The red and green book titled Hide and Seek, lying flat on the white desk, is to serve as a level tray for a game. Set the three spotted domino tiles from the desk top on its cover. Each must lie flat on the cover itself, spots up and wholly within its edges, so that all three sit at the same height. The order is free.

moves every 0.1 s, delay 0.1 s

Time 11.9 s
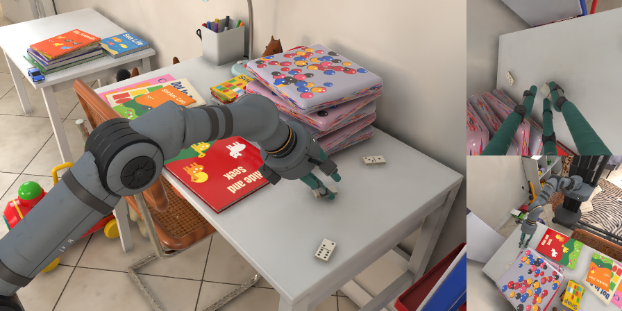C538 R554658427558577528504532405032e464596372

R501497500
R501490500
R500480500
R499475500
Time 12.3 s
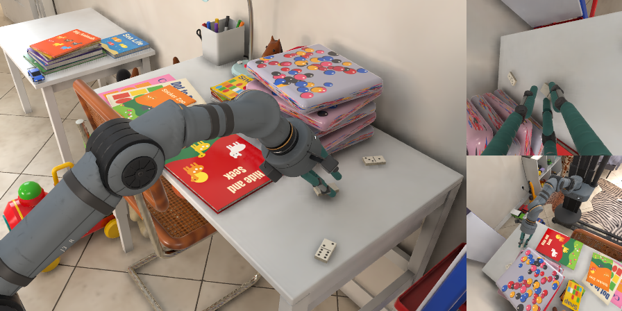C538 R555655427557577528503532405030e464596372

R500484500
R500495500
hold
hold
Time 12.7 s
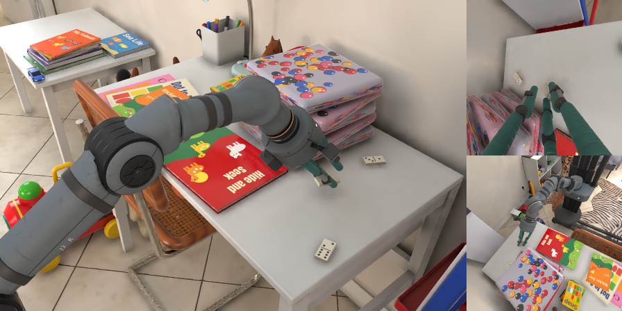C538 R554649427558577528503532405030e463595372

R494491501500498500500
R487481502500495500500
R474475501500494500500
R463476502500494500500
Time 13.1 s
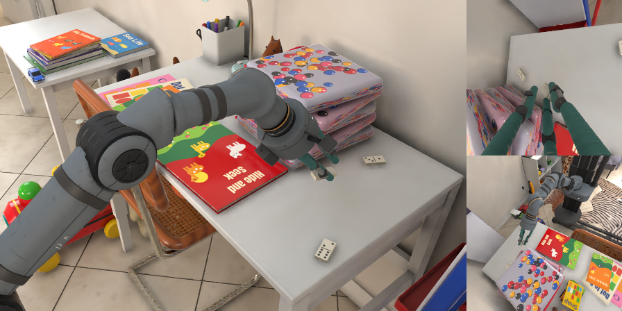C538 R551644427557576531508532406030e462592371

R456478503500494500500
R454482504500495501500
R454488508499495502500
R455494515499494502500
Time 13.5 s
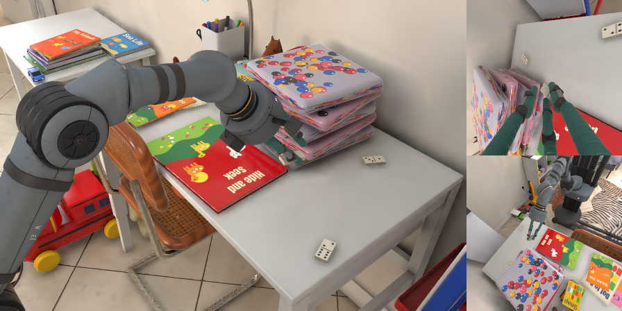C538 R532635429555576536516533407030e449577364

R460504523499494501500
R467515529500494500500
R474526530500495501500
R481532525500495501500
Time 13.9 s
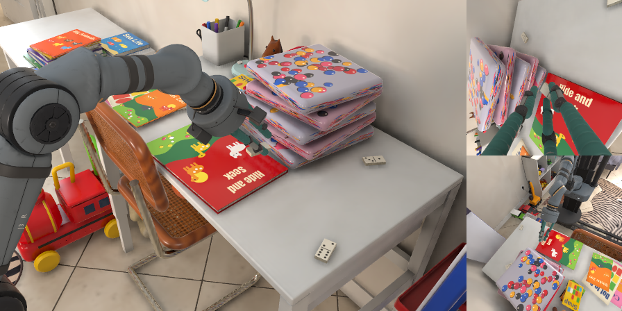C538 R516638440551576540524532408030e440572365

R488531517500494500500
R494527509500494500500
R498521503500496500500
R499515501
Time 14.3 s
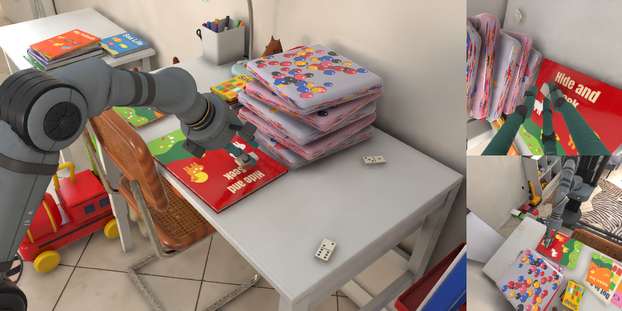C538 R511651446547577543531532410030e441575370

R498510501500499500500
R499507500
R500505499
hold
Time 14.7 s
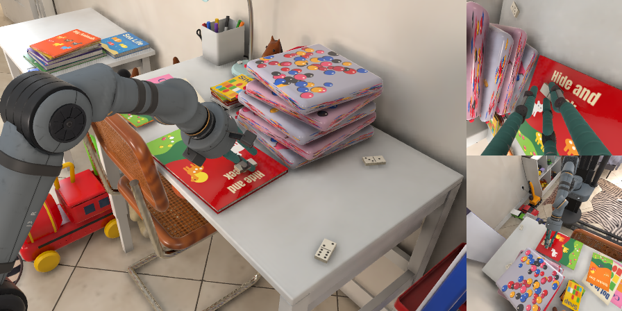C538 R511655446547576544532532411029e442576371

hold
R501503500
R501504500
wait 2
R501504500500500501517
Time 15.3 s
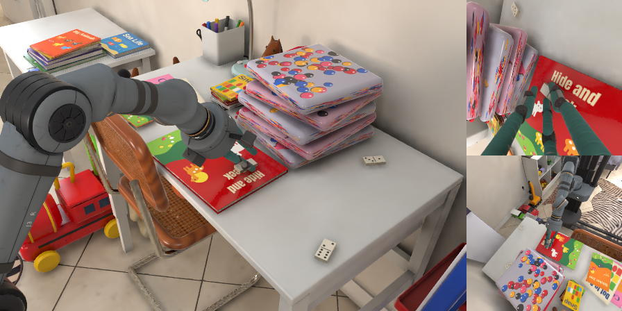C538 R511655446547576544532532411029e442576371

hold
hold
hold
hold
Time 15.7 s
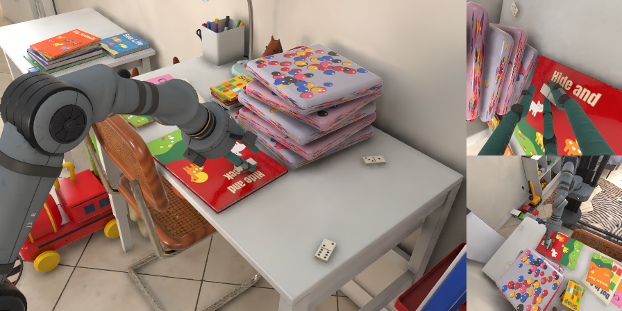C538 R511655446547576545532532411044e442576371

hold
hold
hold
R501497497
R503490495501502501500
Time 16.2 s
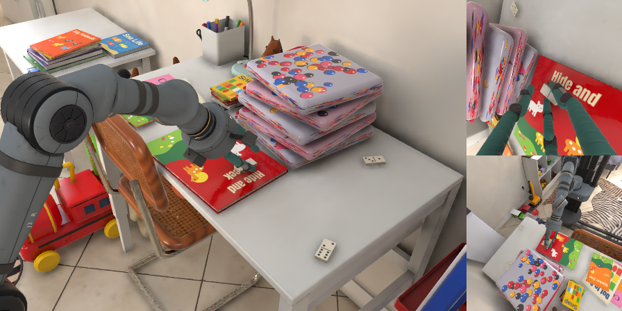C538 R511655446546576545532532411044e442576371

R505485491504506504500
R506486488507512508508
R508489486510517512500e500495492
R508492485513521514500
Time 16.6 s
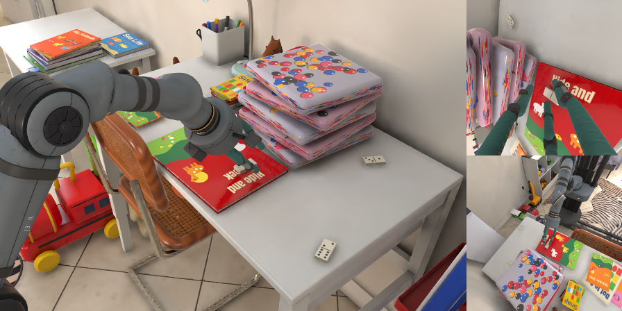C538 R513649442546577544517541411051e442575367

R508494485514523515500
R509494484513524516500
R510495484513524516500
R509496484513524515500
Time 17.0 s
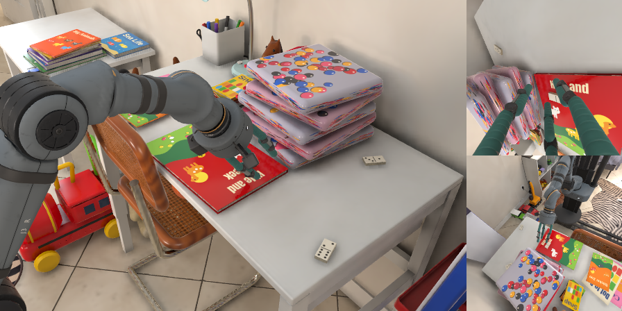C538 R517647435543578545476558422054e443573364

R509497483513523515500
R509498483512523516500
R510498482512524516500
R509499484512524515500
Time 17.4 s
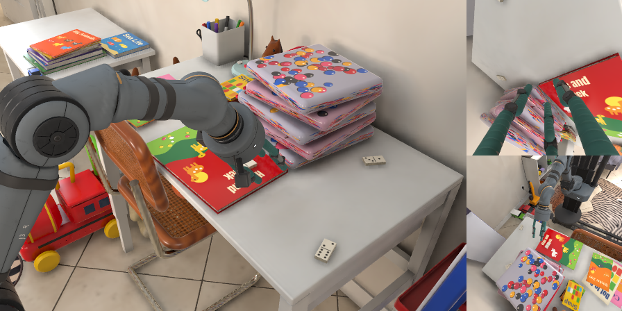C538 R521645428541580545438560450054e445572360

R509499483512524515500
R509499483512524516500
R510499483511524516500
R510500483511524515500
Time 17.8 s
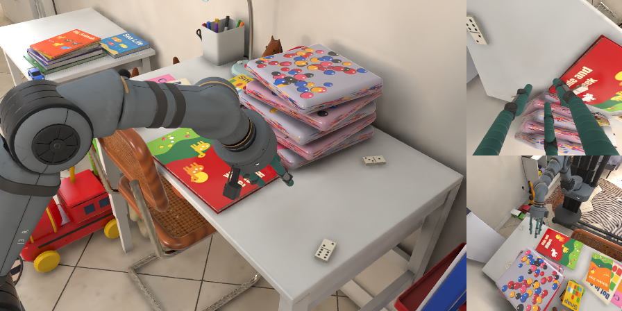C538 R525645420538581545413548488054e447572357

R509501484511524515500
R509500483511524515500
R510500483510525515500
R510501483510525516500
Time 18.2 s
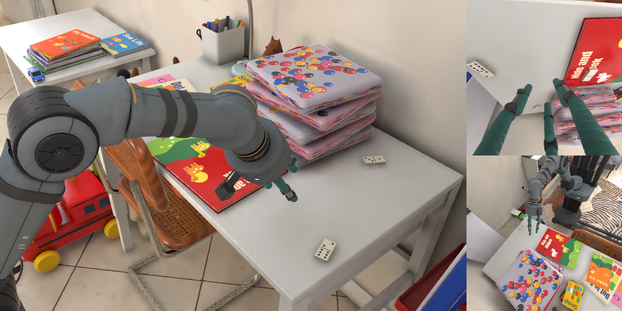C538 R529645413536582545407526528054e450573354

R510502484510525516500
R510502483510525515500
R509502483510525515500
R510503483510525515500
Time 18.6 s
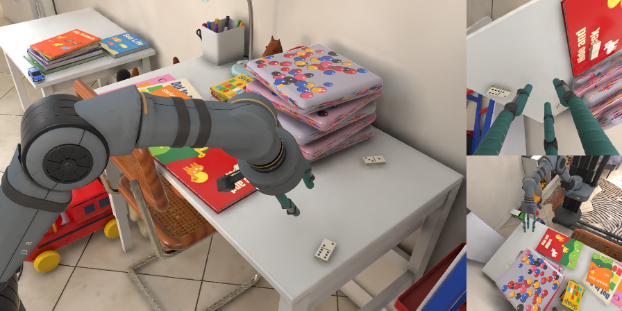C538 R533645406534583545422498563054e453575352

R510503483509525515500
R510503484509525515500
R510503484509526515500
R510504483509526515500
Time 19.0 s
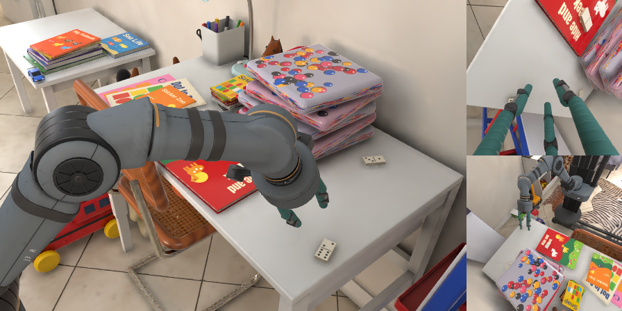C538 R537647398531584544455472585054e457577350

R510505484509526515500
R510505484509526515500
R510506484508526515500
R510506485508525515500
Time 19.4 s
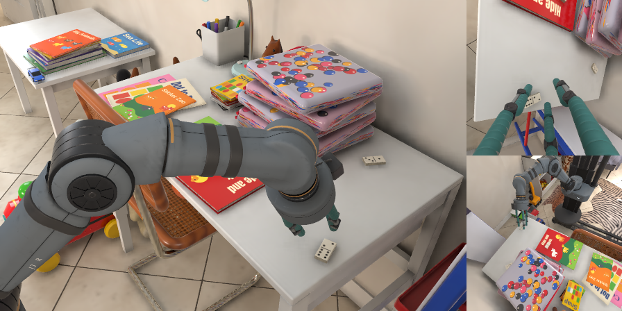C538 R542649391529585544499455589054e462580347

R510508486507523513500
R510510487506521512500
R509510491505517509500
R507511494504512506500
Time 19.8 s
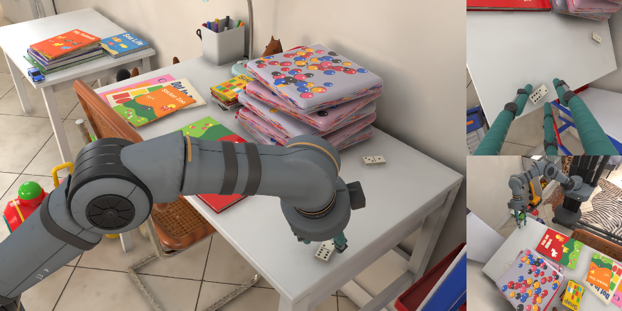C538 R546653385526586543537450578054e467585345

R504508497502506503500
hold
hold
R500500501
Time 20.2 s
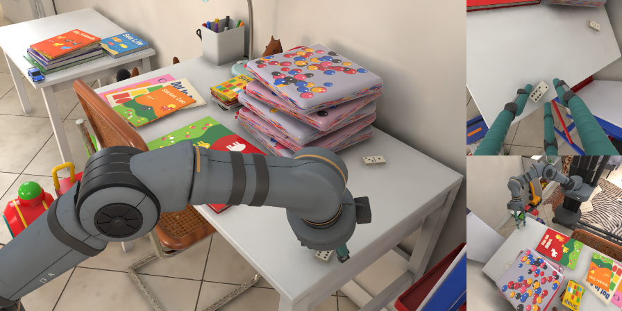C538 R547655384526586543545449573054e469587344

hold
hold
R499503503500500500488
R499507505
R499508505
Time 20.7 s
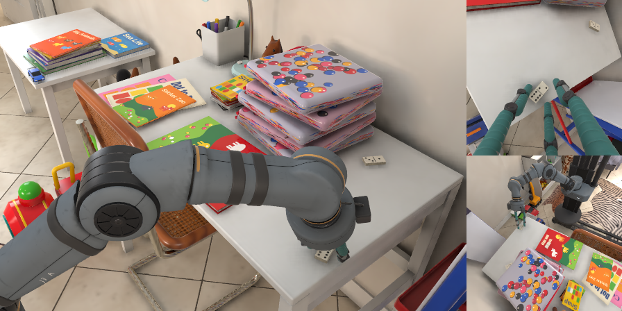C538 R547656385527586543545449573053e469587344

R500507503500501500460
R500505502500501500460
R500505502500500500460
hold
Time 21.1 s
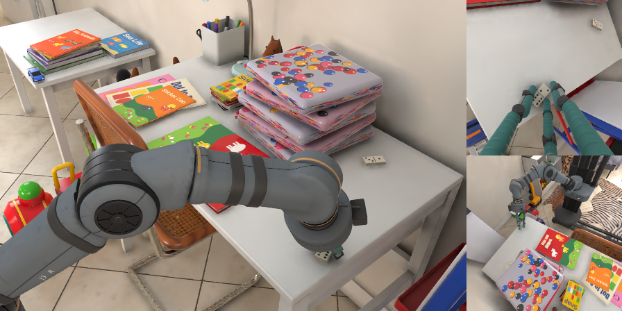C538 R547658386527586543546449573032e469588346

hold
hold
R501502500
R501497500
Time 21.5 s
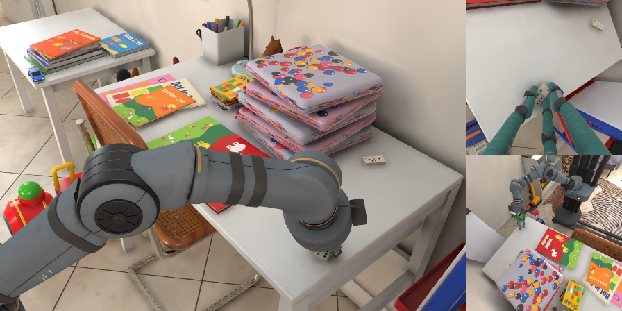C538 R547658386527586543545449573029e469588346

R501490500
R500480500
R499476500
R500484500
